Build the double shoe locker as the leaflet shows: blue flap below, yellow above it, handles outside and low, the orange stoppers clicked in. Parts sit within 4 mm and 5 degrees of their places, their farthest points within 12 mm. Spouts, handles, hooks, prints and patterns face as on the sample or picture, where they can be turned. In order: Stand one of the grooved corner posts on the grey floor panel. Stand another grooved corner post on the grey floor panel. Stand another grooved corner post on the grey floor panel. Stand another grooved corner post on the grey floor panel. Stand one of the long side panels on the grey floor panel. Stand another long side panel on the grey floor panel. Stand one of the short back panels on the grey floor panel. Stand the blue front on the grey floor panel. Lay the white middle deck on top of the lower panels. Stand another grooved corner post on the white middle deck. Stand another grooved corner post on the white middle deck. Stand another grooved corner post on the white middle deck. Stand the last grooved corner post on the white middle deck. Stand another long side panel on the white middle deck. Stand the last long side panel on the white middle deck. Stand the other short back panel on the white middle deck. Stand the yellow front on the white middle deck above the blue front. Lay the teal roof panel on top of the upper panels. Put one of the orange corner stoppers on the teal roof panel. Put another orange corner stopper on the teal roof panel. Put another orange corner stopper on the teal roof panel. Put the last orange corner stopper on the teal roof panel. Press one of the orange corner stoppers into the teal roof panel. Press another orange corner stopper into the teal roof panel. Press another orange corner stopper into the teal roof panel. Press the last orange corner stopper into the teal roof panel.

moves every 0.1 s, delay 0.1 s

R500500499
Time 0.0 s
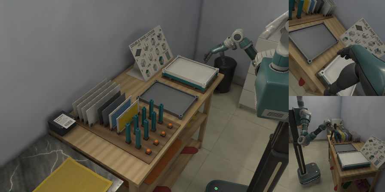C540 R616737618500600500403500524096t515488623i521606624m504606625r487607622l472604602e690736573

Rm500498500
Ri498500500m500481499r500489501l500498501
Ri496500500m500456485r500458494l502476507
Ri495500500m502444462r502436467l506446496
Rm502457456r503448447l507438468
Ri498500500m502481468r502475456l504461454
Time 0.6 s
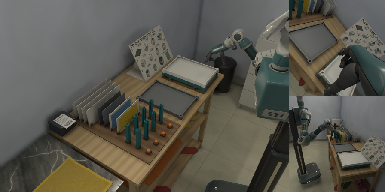C540 R616737618500600500403500525077t515488623i517605624m505553601r488551604l476564606e690736573

Rl502488462
Rm500499494
Rm500500495r500501495l501500494
R499499498l500500498
R497500497499500500500
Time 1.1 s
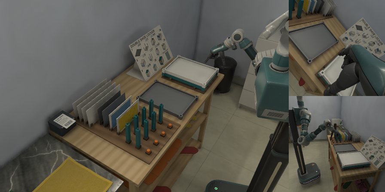C540 R616737618500600500403500525072t515488623i516605624m506543576r490540570l479539561e690736573

R493502496498500501500
R488504494497500501500
R483505491496500501500e488506502
R478506488494500501500e484508502
R473507485493500502500e481508502
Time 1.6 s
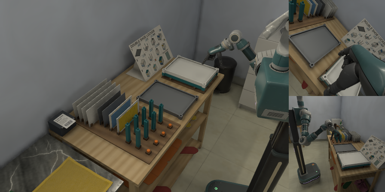C540 R610739615498600495403500524072t515488623i516605624m506544574r490540567l478539560e687737574

R469507482492500502500e480508503
R465507478491500502500e477509504
R462506475490500501500e473508505
R458505472490499501500e470507505
R455503469490499501500e467506505
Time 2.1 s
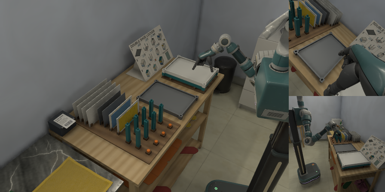C540 R592743605496598479403501524072t515488623i516605624m506544574r490540567l478539560e676741576

R453501465490499500500e465506505
R453498462490499499500e462504505
R452496459491498499500e461502505
R452493457492498498500e459499505
R454491454493498498500e458496506
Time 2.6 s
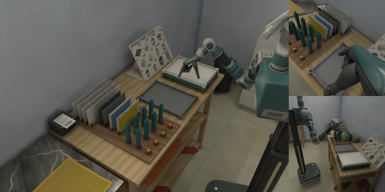C540 R567742585498592462402507520072t515488623i516605624m506544574r490540567l478539560e657743579

R456489452494499497500e458494505
R459488451496499496500e458491505
R462487451498499496500e457487505
R465487452499500496500e459484506
R468488453501501496500e460481506
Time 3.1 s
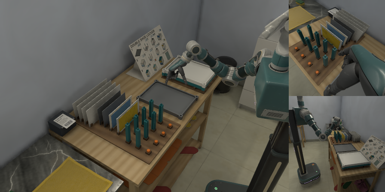C540 R545736561506589455403515516072t515488623i516605624m506544574r490540567l478539560e635739582

R472488456503501496500e461478505
R476489459505502496500e463476504
R479490463506503496500e465473504
R482492467507504497500e468472505
R484494473508506498500e471471504
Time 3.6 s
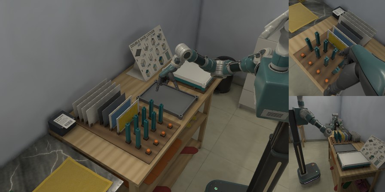C540 R532731540513591462405522521072t515488623i516605624m506544574r490540567l478539560e614728584

R486495478509506499500e474470504
R487496482510507499500e476469503
R488497487510507500500e478469502
R489497491510508501500e482471502
R491497496509508502500e485471502
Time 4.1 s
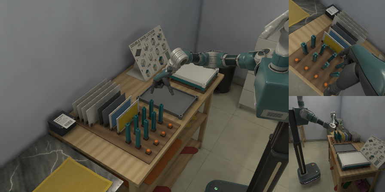C540 R524729531511596476408519535072t515488623i516605624m506544574r490540567l478539560e601712586

R492497499509508502500e487472502
R492497502509507503500e489473502
R493497503509507503500e490477500
R494497504508507503500e492478500
R495497505506506503500e494481500
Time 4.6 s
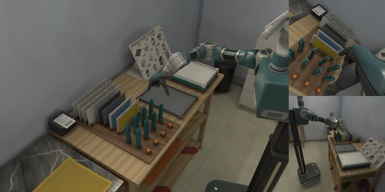C540 R520728533505599491414509549072t515488623i516605624m506544574r490540567l478539560e594698586

R495497506505505503500e496484501
R497498505505504502500e497487501
R498498503504503502500e497489500
R499498502503502501500
hold
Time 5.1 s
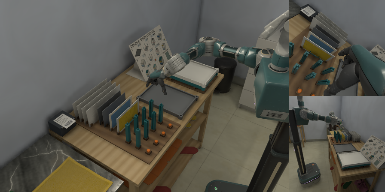C540 R517728536500600499417501556072t515488623i516605624m506544574r490540567l478539560e592690586

hold
R500499498
hold
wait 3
R502499498
hold
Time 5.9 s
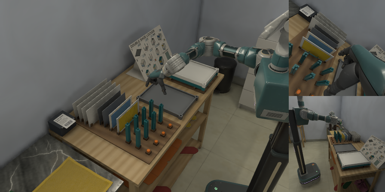C540 R517727536500600500418500557072t515488623i516605624m506544574r490540567l478539560e591689586

hold
hold
R501508498t500504501i500497501
R501517497t500509501i499491501
R500529496t500511501i500489501
R500537495500500501500t500513500i500488500e502516497
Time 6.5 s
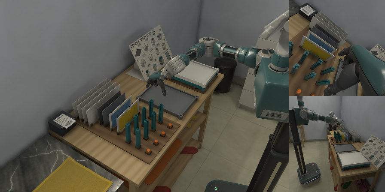C540 R517730536500600500418501557066t515492624i515602625m506544574r490540567l478539560e591691586

R500543495t500512500i500487500e503518497
R501543496t500513500i500487500e503519496
R501538497t500514500i500487500e503518496
R501530498t500513500i500488500e502514496
R500521498t500510499i500491499m500500499r500500499l501500499
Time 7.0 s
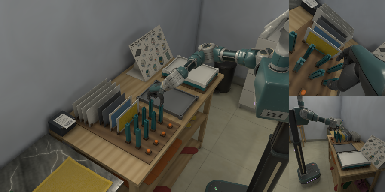C540 R517751534500600500418500557036t515511624i515581625m506544574r490540567l478539560e593700584

R501514498t500498500i500499500m501500500l501500500
R501506499t500501500i500499500
R501502499t501508499i501491499m500500499r500500499l500500499
Rt502526494i503474493m500500497r500500497l500500498
Rt500501500i499500500m499500500r501500500l500500501
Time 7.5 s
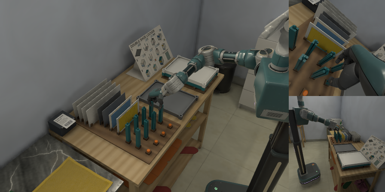C540 R517758534500600499418500557024t515519624i516572625m507544574r490540566l479539559e593703583

R501500498i499509502r500500501l500500501
R500506496m500500502
R499513495500499500500t499494501i499506501
R498519494
R498521495500499500500
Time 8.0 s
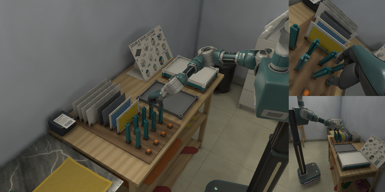C540 R516760533500600499417500556022t515521624i515573625m506544574r490540566l479539560e593705583

R500518495
R500512497
R501506499
hold
hold
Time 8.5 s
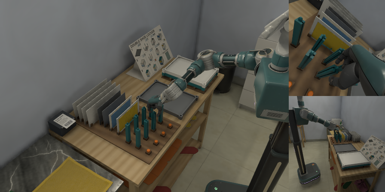C540 R516768532500600499417500556023t515520624i515573625m506544574r490540566l479539560e593708580

hold
Rt500503500i500498500
Rt500505500i500495500
Rt500505500
Rt500504500i500495500
Rt500504500i500495500
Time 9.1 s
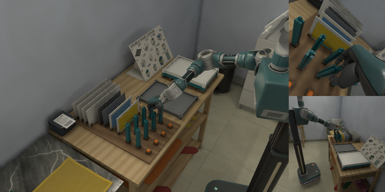C540 R516768532500600499417500556018t515524624i515569625m506544574r490540566l479539560e593708581

Rt500504500i500495500
Rt500504500i500495500
Rt500504500i501495500
Rt500504500i501495500
Rt500499500i500498500
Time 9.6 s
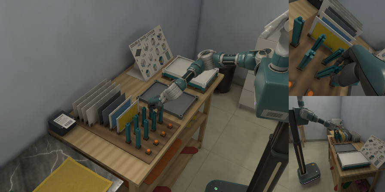C540 R516768532500600499417500556009t515529624i515563626m506544574r490540566l479539560e593708581

Rt500505498i500494498r500500499
Rt501510497i501490496m500500497r500500497l501500497
R501499498t501515495i502487495
R501491498t501514496m500500497r500500497
R501482499t501514496m500500497r500500497l501500497e497489503
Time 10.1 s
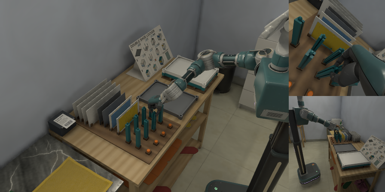C540 R516768532500600499417500556007t515530624i516560625m507544572r490540564l479539557e593708581

R500470499m500500497
R501461499m500500497r500500497
R501451498m500500497r500501497l500500498
R501445500e494476504
R500442501m500500497r500501497l500501498e494471505
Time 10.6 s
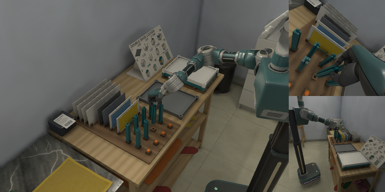C540 R516752532500600499417500556007t515531624i516560625m507544568r490540560l479539554e592701583

R501442503
R502446512m500500497r500501498
R503452524m500501498l500501499
R504468539
R505484549m500501499r499501499e527490525
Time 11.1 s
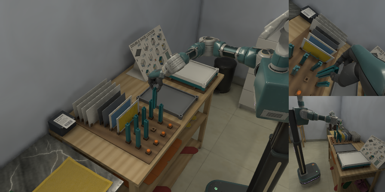C540 R516725537500600499417500555007t515531624i516560625m507544564r490542557l479540552e592688587

R505499555500500499500e532496526
R504506555e533500524
R505512554e532503521
R505513554e531503518
R505513555e530502516
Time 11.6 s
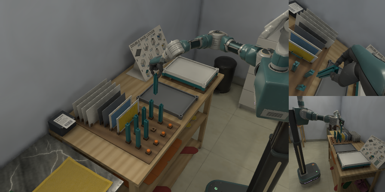C540 R518723565500600499417501555007t515531624i516560625m507545563r490542556l478541551e607686599

R505512555e527501513
R505512554e525501511
R505512554
R505512555
R505512555
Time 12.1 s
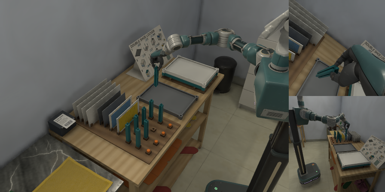C540 R520730594500600499417501555007t515531624i516560625m507545563r490542556l478541551e621687606

R505511554
R505512554
R505512555
R505512554e499501500
R505512554e496502498
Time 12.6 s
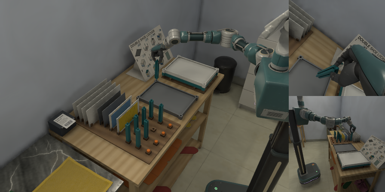C540 R522737623500600499417501555007t515531624i516560625m507545563r490542556l478541551e627688608

R504514552e490504496
R504523547e485509493
R503532539e482513490
R503537525
R502535512
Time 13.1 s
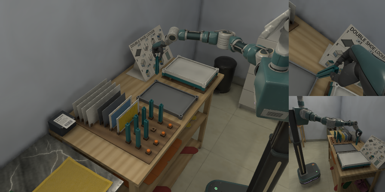C540 R523748649500600499417501556007t515531624i516560625m507545563r490542556l478541551e621691605

R501527503
R501518499
R501508498
R502502497501500500500
R501499498
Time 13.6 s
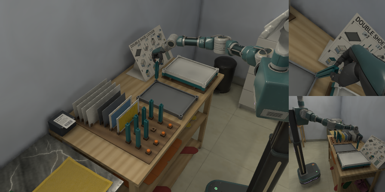C540 R523761653500600500417500556007t515531624i516560625m507545563r490542556l478541551e617697602

hold
hold
hold
R502498498
R501499499
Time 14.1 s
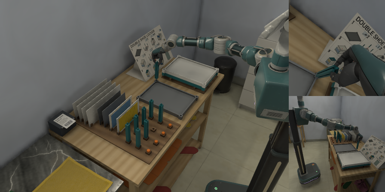C540 R523761653500600500417500556007t515531624i516560625m507545563r490542556l478541551e617697602

R501502500
R500504500500500499500t502514496r500501500l500501499
R500504500
R500503499
R501503498
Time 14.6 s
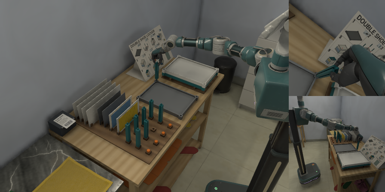C540 R523763654501600500417501556007t516531624i516560625m507545563r490543556l478542551e615697601

R502504498
R502505497
R501504497
R501502497
hold
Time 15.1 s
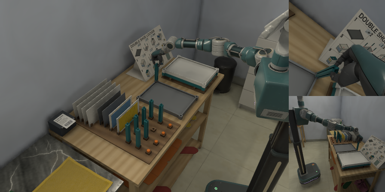C540 R523765654501600500417501556007t516531624i516560625m507545563r490543556l478542551e614699600

hold
R503504498500499500500t502518494i503484494l500500501
R504506498t504530487i506472487m500499501r500500501l501499501
R504509497500499500500t505539480i508464479
R504512497t505539480i508463479
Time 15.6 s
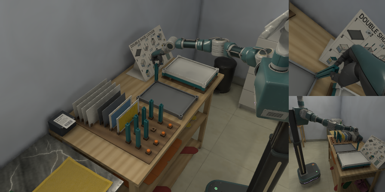C540 R523766654500600500417500555006t516532624i516560625m507545563r490543556l478542551e614699600

R504513497m500501499r500500499
R504514497l500501499
hold
R503510498500500499500
R503510498
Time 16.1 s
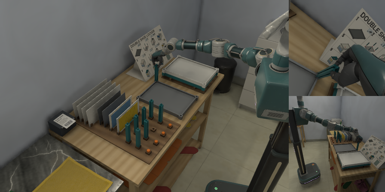C540 R523768654499600501416499555005t516533623i516561625m507545563r490543556l478542551e613700600

hold
hold
R503504497t503529487i506470485
R503500497t501510497i502489497
R503499498t500499500i500501500
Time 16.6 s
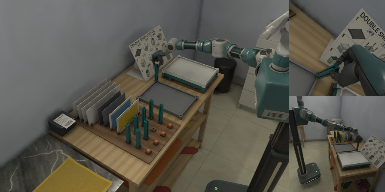C540 R523768654499600501416499555005t516533623i516561625m507545563r490543556l478542551e614700600

Rt500499500
Rt500499500i500502500
Rt500499500i500502500
Rt500494500i500505500m500500502r500499501l500499501
Rt500490501i500511500m500499505r500500503
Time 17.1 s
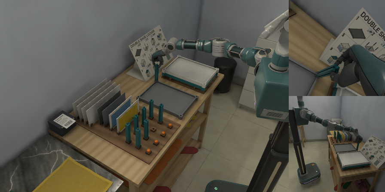C540 R524768654500600501416500555010t516530624i516564625m507545563r490543556l478542551e615700600

Rt499491501i499509500m499499506r500499504l501498505
R501496497i499505500m499500506r500498507l501499503
R501488498m500500506l501498506
R500479497m500500502r500499504
R499471490m500500502r500500502l500499504
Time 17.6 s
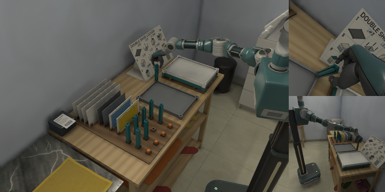C540 R524766654500600500416500555024t515521624i515574625m506545570r490540563l479540555e616699601

R498469478m500500502r500500502e512485509
R496478462m500499503
R495491450m500500502
R493499443m500500501
R493500443499501500500
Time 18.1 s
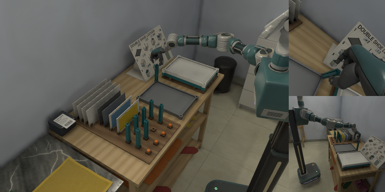C540 R522755641500600501416500555024t515520625i515574625m506544574r490540566l478539559e622694605

R493500443
R494500443e494501498
R493499443
R493498443
R493499443
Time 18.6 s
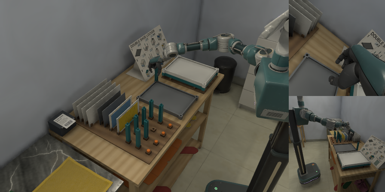C540 R518755612500600500417500555024t515520625i515574625m506544574r490540566l478539559e622694605

R493500444
R493500444e479506489
R493499444e478505488
R493499444e476505486
R493499443500501500500
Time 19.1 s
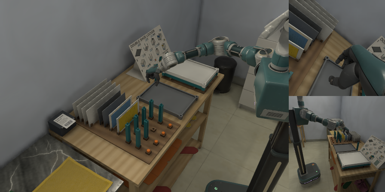C540 R514755583500600500417500555024t515520625i515574625m506544574r490540566l478539559e613698600

R493499443
R493499443
R493500444e472505477
R493500444
R493499444
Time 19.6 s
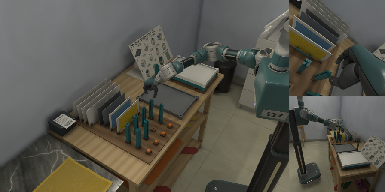C540 R510755555500600499417501556024t515520625i515574625m506544574r490540566l478539559e600702590

R493499444
R493499445
R493499447e475503466
R495500453e478501469
R495500461
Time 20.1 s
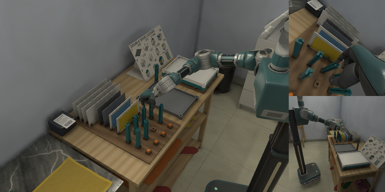C540 R506755527501600499417501556024t515520625i515574625m506544574r490540566l478539559e586705574

R497504474
R499506486
R501506494
hold
hold
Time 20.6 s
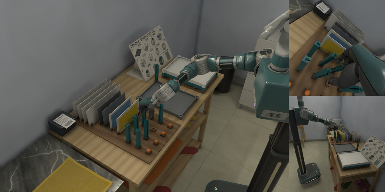C540 R505757515501600499417501556024t515520625i515574625m506544574r490540566l478539559e581706565

hold
R501507499
R501515500
R501522500500500501500
R500522500
R501519499
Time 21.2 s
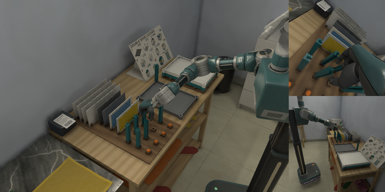C540 R505762515500600499417501556024t515520625i515574625m506544574r490540566l478539559e582709565

R500513499
R501507498
hold
hold
Rt500503500i500497500
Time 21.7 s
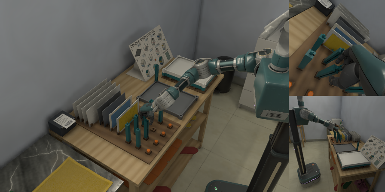C540 R505768515500600499417500556024t515520625i515574625m506544574r490540566l478539559e583712564

Rt500505500i500495500
Rt500505500
Rt500505500i500495500
Rt500505500i500495500
Rt500504500i500495500
Rt500505500i501495500
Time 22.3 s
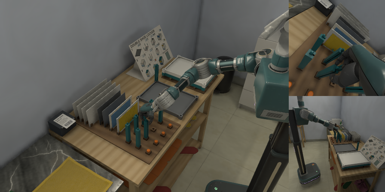C540 R505768515500600499417500556014t515527625i515567625m506544574r490540566l478539559e583712564

Rt500504500i501495500
Rt500504500i501495500
Rt500501500i500499500
Rt500507498i500494498m500500499r500500499
Rt501512496i501489496m500500497r500500497l501501498
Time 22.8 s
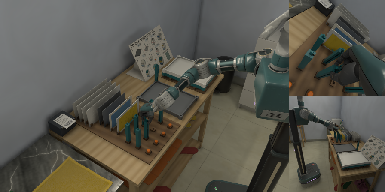C540 R505768515500600499417500556008t515530625i516563626m506544574r490540566l478539559e583712564

R501498499t501515495i502486495
R501491499m500500497r500500497l501501497e498493502
R501482499i502486496m500500497r500500497
R501470499t501514496m500500497l500500498
R501461499m500500497r500500497l500500498
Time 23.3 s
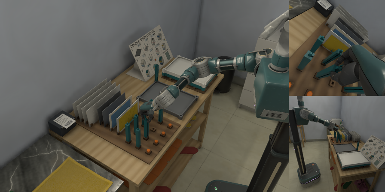C540 R505766515500600499417500556006t515532624i515562625m507544571r490540563l479540557e582710565

R500451499
R500445499m500500497r500501497l500501498e493474505
R501441500e492469505
R500442503m500500497r500501498l500501498
R499446513
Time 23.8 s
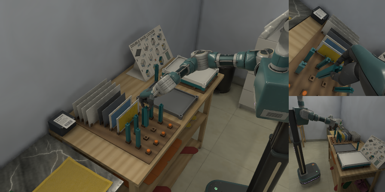C540 R504740516499600499417500556006t515532624i515562625m507544566r490541558l478541553e579698567

R497452524m500500497r500501498l500501498
R496466539
R494482549
R493497554e519496527
R493506554e519498525
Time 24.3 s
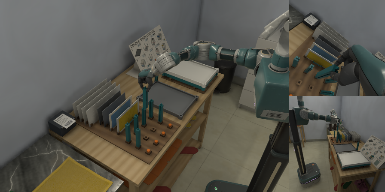C540 R502720531500600499417500556006t515532624i515562626m507544563r490542556l478542551e582689576

R493510554500500500500
R493511555
R493510555
R494510555
R494510555
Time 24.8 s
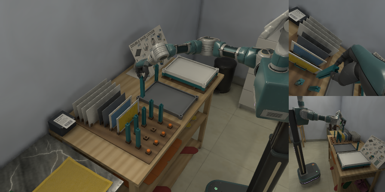C540 R498725560500600499417501556006t515532624i515562626m507544563r490542556l478542551e592690587

R493511555e512500510
R493512554e508499507
R493514553
R494522549
R495530544
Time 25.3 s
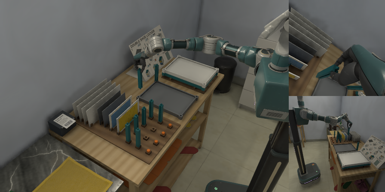C540 R494731589500600499417501556006t515532624i515562626m507544563r490542556l478542551e597690592

R496540533
R497547523
R498546512
R500540504
R501528499
